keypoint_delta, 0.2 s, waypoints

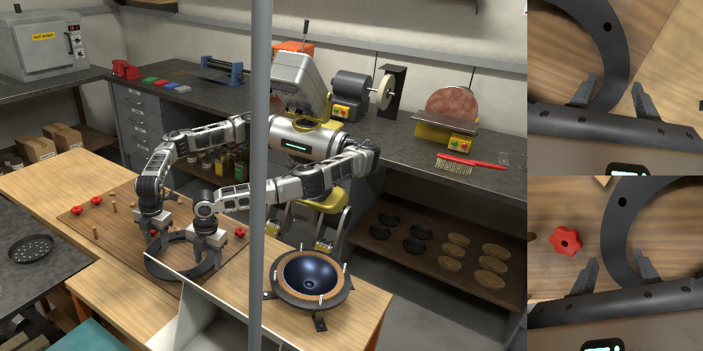R -314 791 914, 0 100 0, 90 0 -43, 56. L -143 791 834, 0 100 0, 91 0 -42, 56. Base. Camera 823, 1 51 86, 100 -3 0

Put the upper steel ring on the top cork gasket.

R500501500536499482463500517 L500499500463501516536500483 B500500500
